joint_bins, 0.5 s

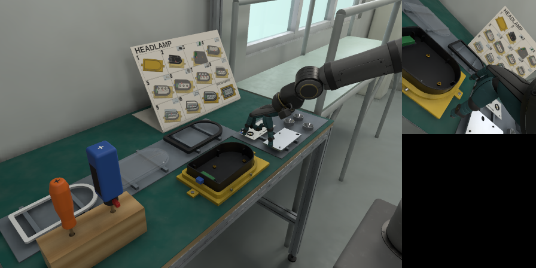R joints 83 24 89 120 -45 27 34, 491 6 70, 0 8 -100, 100 0 0, 53, tips 12 -5 104, 13 84 106, 6 36 62. Torso joints 419. Base. Camera 114 643 507, 59 -63 -51, -73 -69 1

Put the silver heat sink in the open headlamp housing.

163 160 126 120 120 142 78 165 128 128 128 128 128 128 128 128 128 128 128 128 128
